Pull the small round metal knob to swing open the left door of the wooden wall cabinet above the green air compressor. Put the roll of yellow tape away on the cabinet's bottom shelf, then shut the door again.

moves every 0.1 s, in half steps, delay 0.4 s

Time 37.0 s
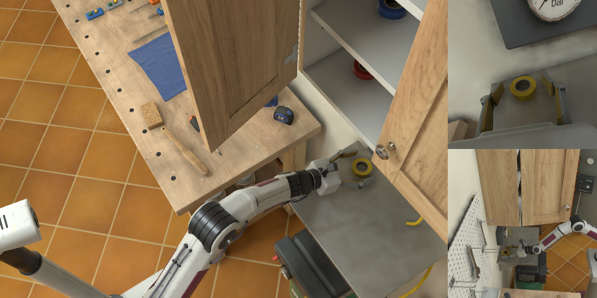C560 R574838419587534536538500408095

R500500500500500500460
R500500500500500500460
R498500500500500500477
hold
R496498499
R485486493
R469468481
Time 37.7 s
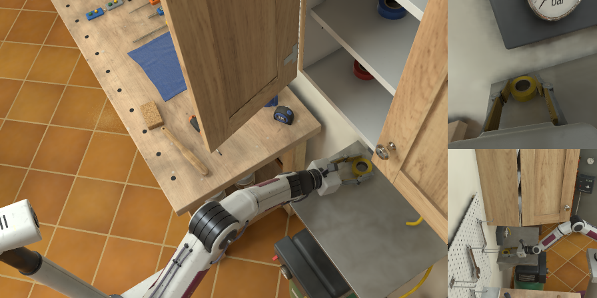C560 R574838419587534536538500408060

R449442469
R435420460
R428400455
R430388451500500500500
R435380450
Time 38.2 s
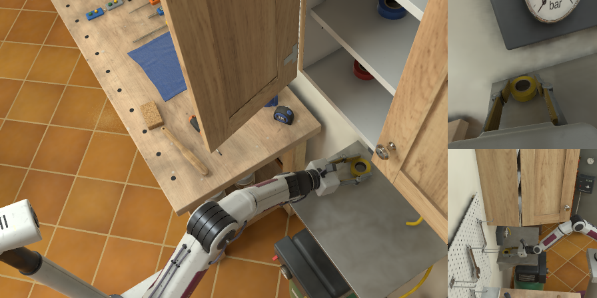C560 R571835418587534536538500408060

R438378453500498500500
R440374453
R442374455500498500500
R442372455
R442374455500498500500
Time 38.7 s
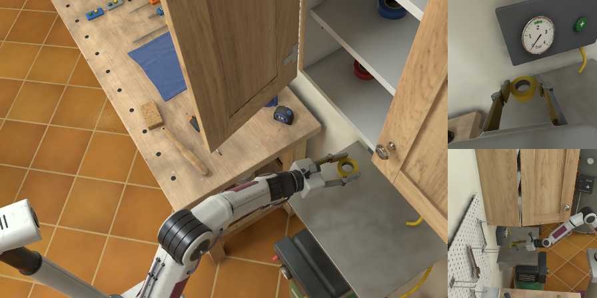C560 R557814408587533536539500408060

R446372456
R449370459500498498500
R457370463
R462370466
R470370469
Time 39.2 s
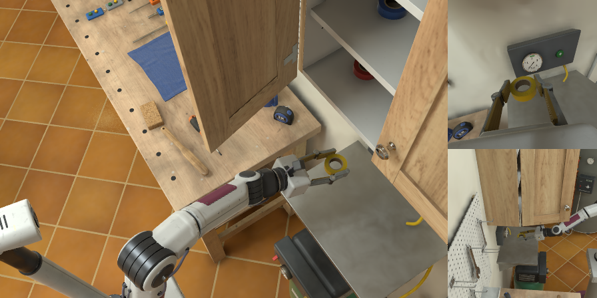C560 R545788399586533538540500408060

R473370474500498498500
R480368478
R486362481
R493358484500498500500
R498356487
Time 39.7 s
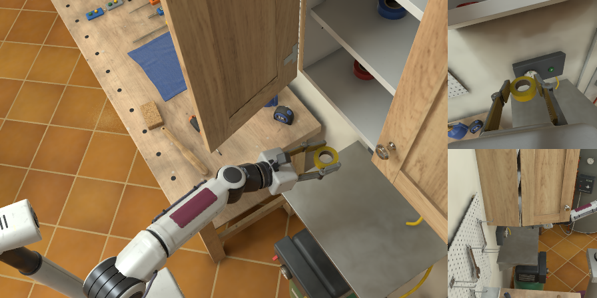C560 R536761391586532538541500409060

R504366493502496498500
R509378496
R511398498
R510420500
R506448499
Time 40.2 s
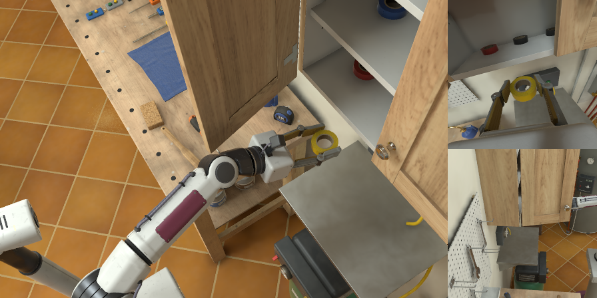C560 R534732388586532539542500409060

hold
R502490500
hold
hold
hold
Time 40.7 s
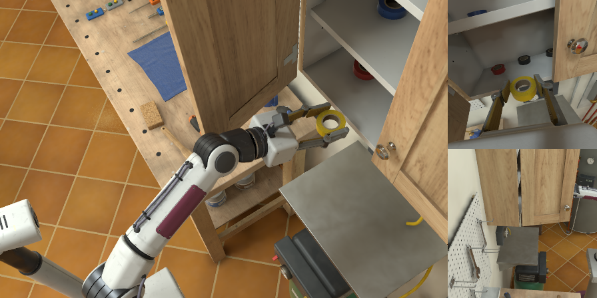C560 R536714387586531541543500410060

R516504511
R536506526
R561510543
R573512554
R578514557
R577514555
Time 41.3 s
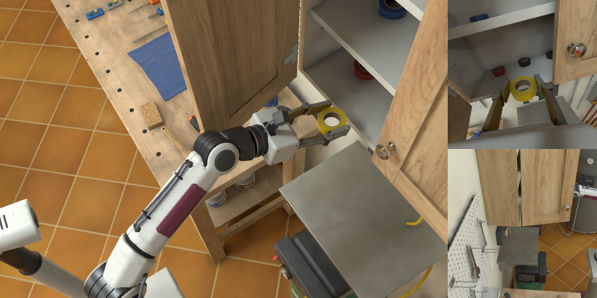C560 R537713388586531541543500410060

R568516549
R559520543
R544526534
R534530525
R521530515
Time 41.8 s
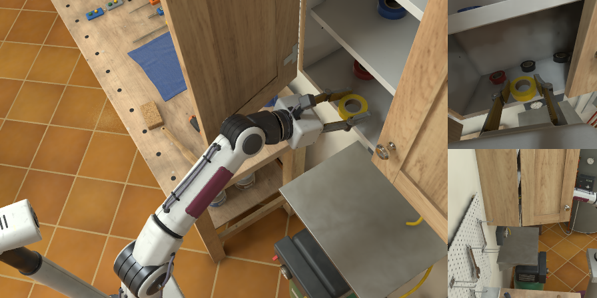C560 R551716399586532541543500410060

R513528509
R505518503
hold
R500502500
hold
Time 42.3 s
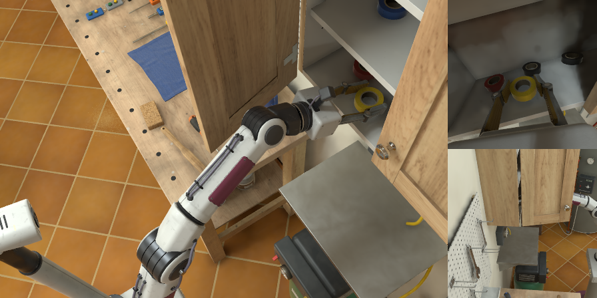C560 R560722405586531541543500410060

hold
R500502500500500500520
hold
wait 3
R500498500
R493494496
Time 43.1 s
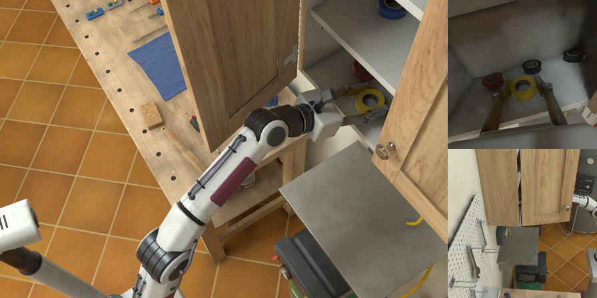C560 R560723405586531541543500410060

R480488490
R460476477498500500500
R441468468496498497500
R424462454491496494500
R410462439484494487500
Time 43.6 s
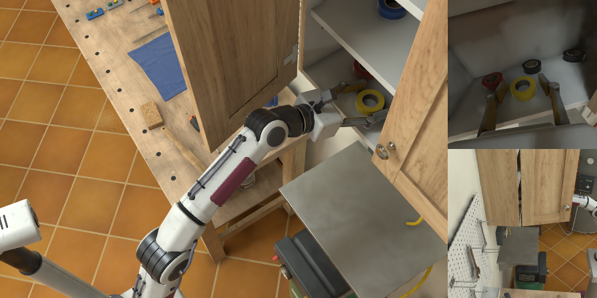C560 R559723404586531541543500410080

R407468428475490481500
R411476425468488477500
R418482430462488474500
R421486437461490474500
R418488440461492474500
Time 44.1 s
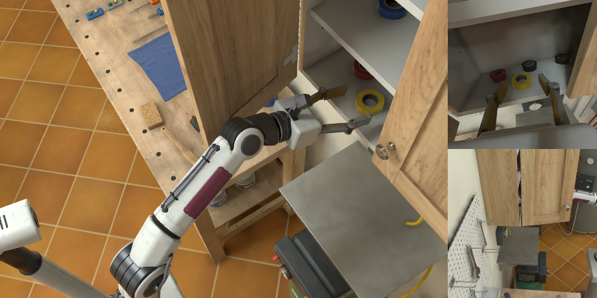C560 R544716395587528541545491411080

R415488446461492474500
R412488451461494474500
R408488459461496474500
R405486464461498474500
R402486468461500474500
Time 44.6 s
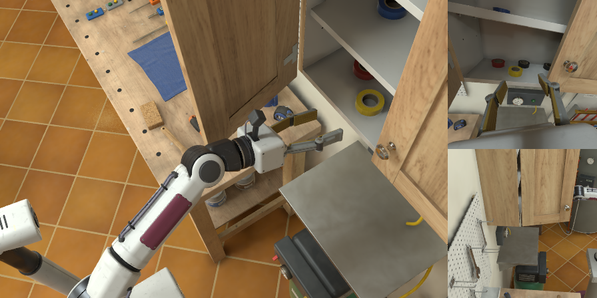C560 R527713381589522541546459422080

R402488470461500474500
R404488470459502473500
R404488470458502475500
R404486470458502475500
R402486472460504477500
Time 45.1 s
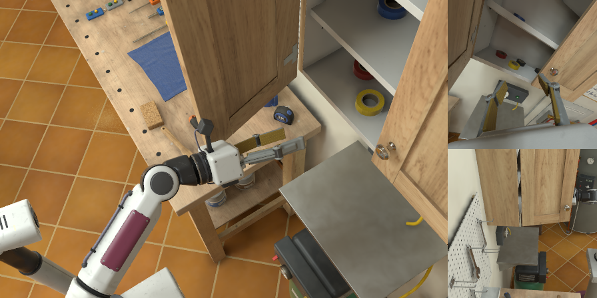C560 R507710374592515537536430439080

R401486474458504477500
R400488481460504477500
R400488490459504479500
R399490504461506480500
R393490525463506482500
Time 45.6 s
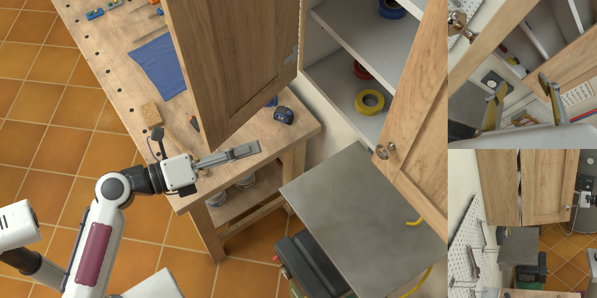C560 R486707367595508532521410462080

R388492547467506483500
R391494572474506487500
R402496590480504490500
R432498602485504493500
R467498601489502496500
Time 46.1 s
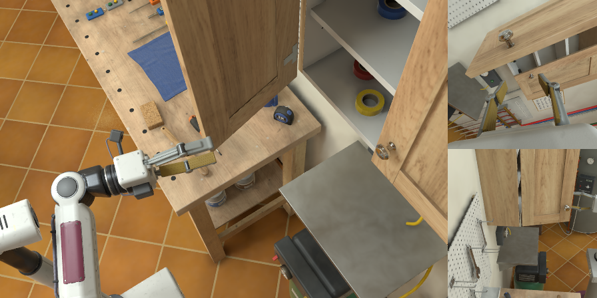C560 R465705369596502527506401488080

R514500582
R549500559496500497500
R568500536
R567500524
R556500516
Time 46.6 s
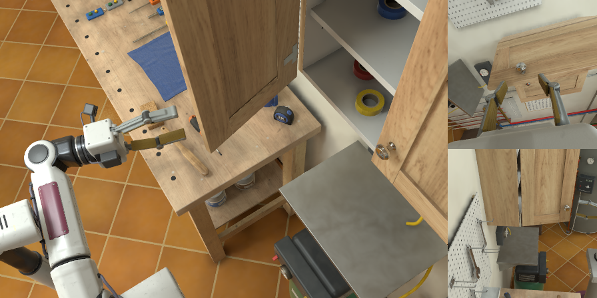C560 R453704388597500525501400499080

R543502511
R527502508
hold
R504500501
hold
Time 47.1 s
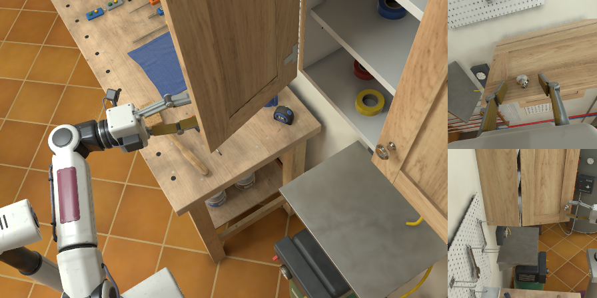C560 R465704393597500524500400500080

hold
R500500500500500500460
R500500500500500500460
R500500500500500500460
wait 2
R500500500500500500460
R500500500500500500478
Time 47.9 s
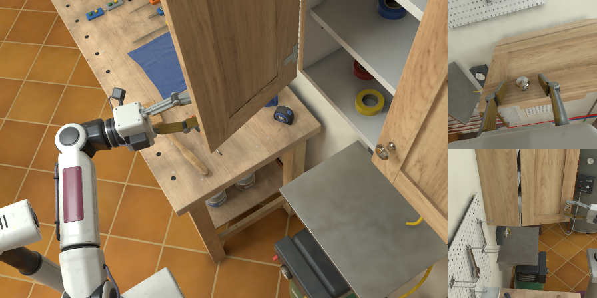C560 R467704394597500525500400500080

hold
hold
hold
hold
hold
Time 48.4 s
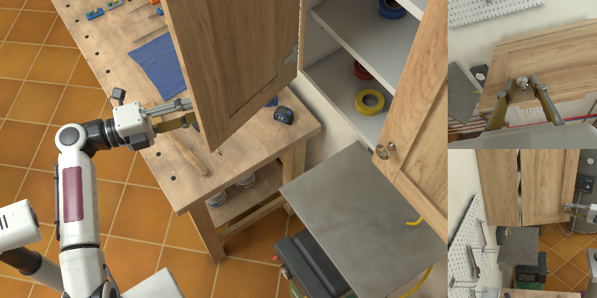C560 R467704394597500525500400500035

R502502498
R508502489
R521502476
R537502461500498502500
R554502448
R572502437500498502500
R587502432
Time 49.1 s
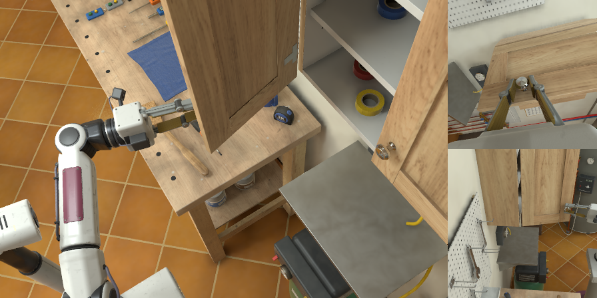C560 R467703393597499526500400500033

R597502434500498500500
R604502440
R609502449500498500500
R613502456
R615502464500500500500
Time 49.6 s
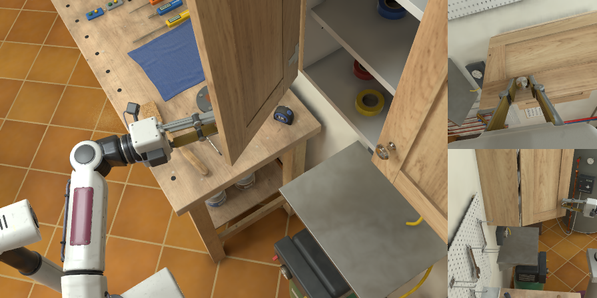C560 R480703381596500528500400500033

R620504474500500500500
R622504482500500500500
R620504490500500500500
R616504499500500500500
R611502506
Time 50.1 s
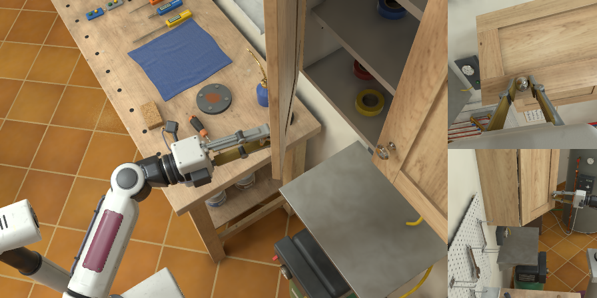C560 R503703371595500532500400500033

R602504513498500502500
R591502515
R578504516500500502500
R570504518
R558504516500502500500
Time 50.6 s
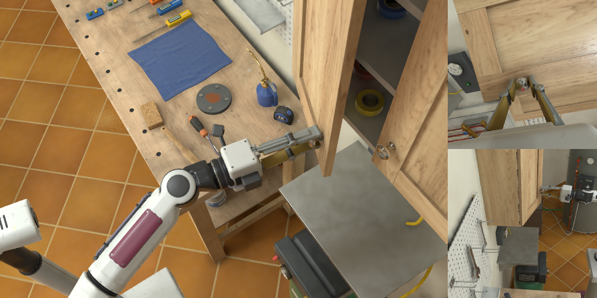C560 R527703371594499534500400499033

R550504514500502500500
R538504512
R529504508
hold
hold
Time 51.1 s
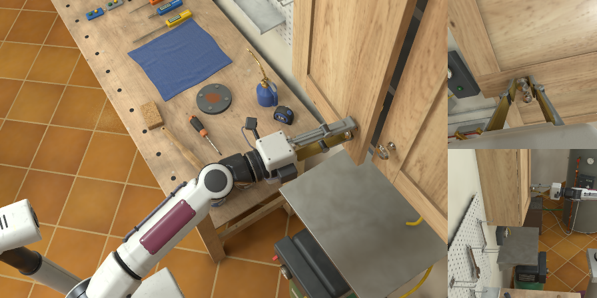C560 R542703375594500535500400500033

hold
R500500500500500500500
hold
hold
hold
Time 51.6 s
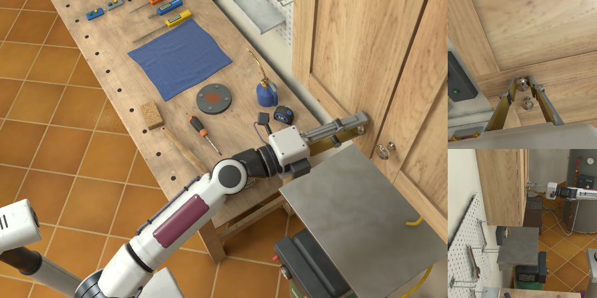C560 R546703376593500536500400500032

hold
R500500500
hold
hold
hold
R498500500500500500529
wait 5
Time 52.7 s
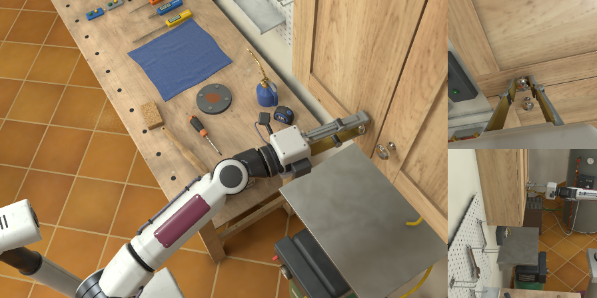C560 R546703377593500536500400500032

hold
R487500493500502500500
R467502483
R436502473
R410502463
R394502458
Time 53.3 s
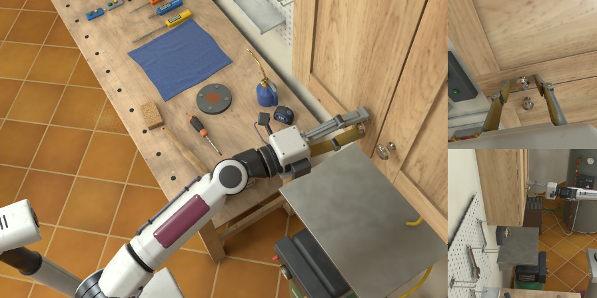C560 R546704376593500536500400500062

R392500459
R407502465
R426502473
R451502482
hold
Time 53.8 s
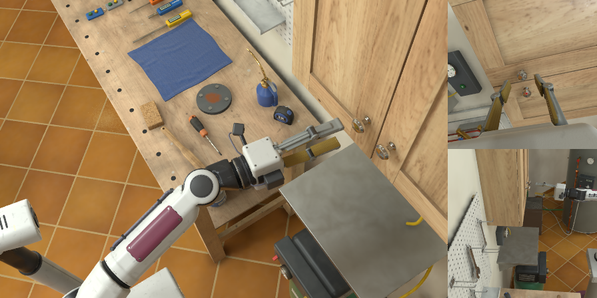C560 R528704369594499535499400499062

R491500496
hold
hold
hold
hold
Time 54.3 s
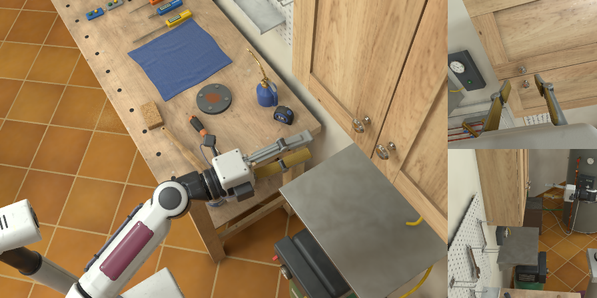C560 R518704366594500535500400500062

hold
hold
hold
hold
hold
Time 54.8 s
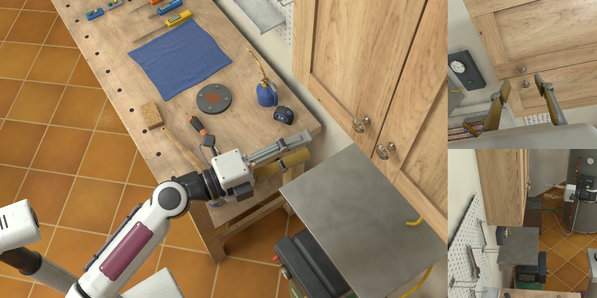C560 R518704365594500535500400500062

hold
hold
hold
hold
hold
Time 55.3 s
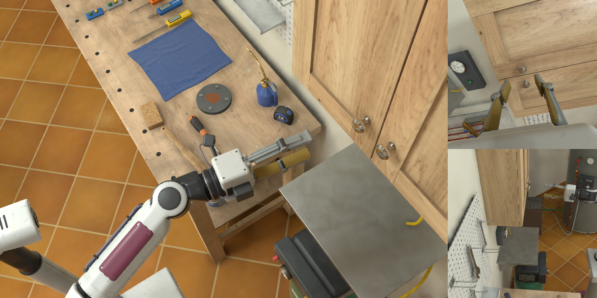C560 R518704365594500535500400500062

done
